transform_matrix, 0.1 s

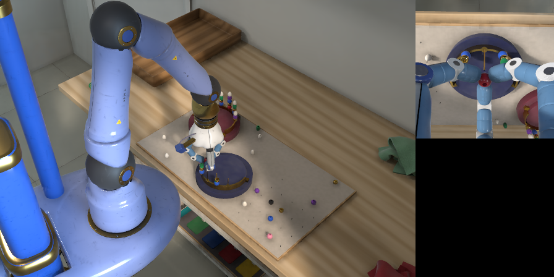R 333 39 119, 0 0 -100, 29 96 0, 11, tips 0 -13 132, 12 7 132, -12 7 132. Base. Camera -158 -833 1141, 36 64 -68, 86 -50 -1
matrix: -0.958 0.285 0.001 0.333 0.285 0.958 0.004 0.039 0.001 0.004 -1.000 0.119; gripper: 0.011; thumb: 0.000 -0.013 0.132; index: 0.012 0.007 0.132; middle: -0.012 0.007 0.132
base: 0.000 0.000 0.000

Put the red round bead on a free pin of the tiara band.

matrix: -0.959 0.285 0.001 0.334 0.285 0.959 0.004 0.039 0.001 0.004 -1.000 0.117; gripper: 0.000; thumb: 0.000 -0.010 0.129; index: 0.006 0.004 0.128; middle: -0.006 0.004 0.128
